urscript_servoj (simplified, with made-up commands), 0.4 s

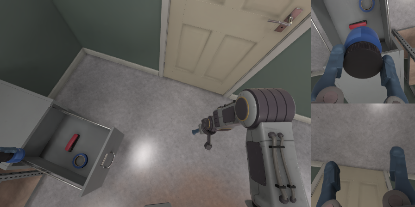R joints 108 4 -5 108 -4 -1 -5, 324 -260 494, 0 0 -100, 0 100 0, 72. L joints 143 51 -31 78 17 -41 -33, 282 592 637, 0 0 -100, -57 82 0, 49. Torso joints 585. Base. Camera 216 -5 1234, 36 -3 -93, -9 -100 0
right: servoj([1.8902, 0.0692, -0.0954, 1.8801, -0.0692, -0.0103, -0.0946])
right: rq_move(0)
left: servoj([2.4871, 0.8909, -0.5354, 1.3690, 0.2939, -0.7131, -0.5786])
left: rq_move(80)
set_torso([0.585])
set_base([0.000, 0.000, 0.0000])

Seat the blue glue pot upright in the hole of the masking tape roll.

right: servoj([1.8889, 0.0688, -0.0973, 1.8797, -0.0711, -0.0092, -0.0951])
left: servoj([2.4867, 0.8909, -0.5346, 1.3703, 0.2945, -0.7117, -0.5781])
left: rq_move(112)
set_torso([0.543])
set_base([0.000, 0.000, -0.0001])
